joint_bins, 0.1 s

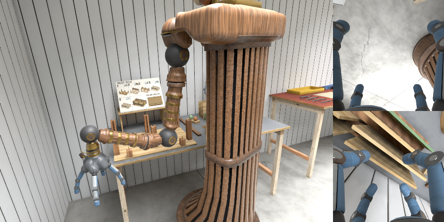R joints 86 61 -79 95 62 -102 -58, 560 -645 249, 0 0 -100, 48 88 0, 96, tips 0 -64 179, 53 0 179, 0 53 179, -53 0 179. L joints 85 6 -4 108 1 -114 73, 160 719 80, 0 0 -100, 89 -45 0, 195, tips 0 110 179, 110 0 179, 0 -110 179, -110 0 179. Torso joints 454. Base. Camera -666 903 683, 76 -58 -30, -62 -78 -7

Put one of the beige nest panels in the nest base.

127 127 129 127 127 127 135 96 128 132 128 125 128 128 128 125 128 131 128 128 128 128 128 128 128 128 128 255 128 128 128 128 128 128 128 128 128 128 128 128 128 128 128 128
